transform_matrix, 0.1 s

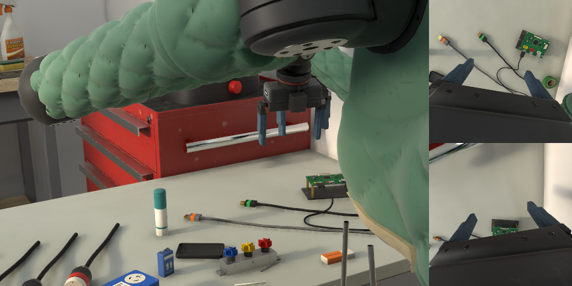R 907 -243 125, 0 0 -100, 0 -100 0, 110. L 707 -92 174, 22 -6 -97, -19 -98 1, 110. Camera -558 611 585, 89 -37 -28, -40 -92 -4
right matrix: 1.000 0.000 -0.003 0.907 0.000 -1.000 -0.001 -0.243 -0.003 0.001 -1.000 0.125; gripper: 0.110
left matrix: 0.956 -0.192 0.223 0.707 -0.183 -0.981 -0.057 -0.092 0.230 0.014 -0.973 0.174; gripper: 0.110

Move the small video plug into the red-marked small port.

right matrix: 1.000 0.000 -0.001 0.907 0.000 -1.000 -0.001 -0.243 -0.001 0.001 -1.000 0.125
left matrix: 0.920 -0.260 0.292 0.697 -0.246 -0.965 -0.086 -0.136 0.305 0.008 -0.952 0.146
